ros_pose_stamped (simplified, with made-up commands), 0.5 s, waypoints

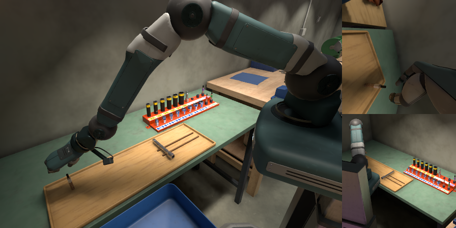R 683 352 114, 60 -18 -78, 37 93 8, 13, tips 15 25 124, 16 63 125, 6 43 73. Base. Camera 147 557 554, 44 -75 -49, -87 -49 -3
pose: {position: {x: 0.6827, y: 0.3518, z: 0.1138}, orientation: {x: 0.192, y: 0.924, z: -0.027, w: 0.329}}
gripper: {position: 0.0132}
thumb: {thumb_x: 0.0151, thumb_y: 0.0251, thumb_z: 0.1241}
index: {index_x: 0.0156, index_y: 0.0633, index_z: 0.1250}
middle: {middle_x: 0.0064, middle_y: 0.0432, middle_z: 0.0734}
base: {forward: 0.0000, left: 0.0000, turn_left: 0.000}

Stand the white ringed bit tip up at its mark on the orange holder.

pose: {position: {x: 0.6815, y: 0.3520, z: 0.1140}, orientation: {x: 0.245, y: 0.936, z: -0.031, w: 0.251}}
gripper: {position: 0.0122}
thumb: {thumb_x: 0.0152, thumb_y: 0.0275, thumb_z: 0.1241}
index: {index_x: 0.0148, index_y: 0.0661, index_z: 0.1251}
middle: {middle_x: 0.0063, middle_y: 0.0435, middle_z: 0.0740}
base: {forward: 0.0001, left: 0.0000, turn_left: 0.001}
